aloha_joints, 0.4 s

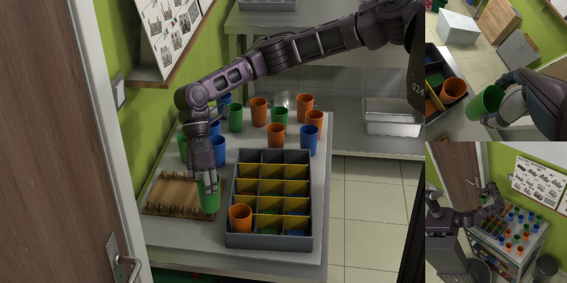R joints 55 45 -55 73 95 -70 -60, 542 -204 192, 1 -1 -100, 26 97 -1, 47, tips 13 7 104, 20 66 105, 5 67 105, -8 33 50, -18 33 45. Torso joints 851. Base. Camera 853 617 934, -30 -76 -58, -91 42 -7
[0.959, 0.783, -0.957, 1.271, 1.662, -1.224, -1.049, 0.58, 0.013, 0.007, 0.104, 0.020, 0.066, 0.105, 0.005, 0.067, 0.105, -0.008, 0.033, 0.050, -0.018, 0.033, 0.045, 0.851, 0.000, 0.000, 0.000]

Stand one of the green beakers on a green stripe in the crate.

[0.819, 0.957, -0.967, 1.842, 1.515, -1.085, -0.605, 0.40, 0.014, 0.023, 0.103, 0.019, 0.058, 0.105, 0.005, 0.059, 0.103, -0.008, 0.034, 0.047, -0.018, 0.034, 0.043, 0.851, 0.000, 0.000, 0.000]
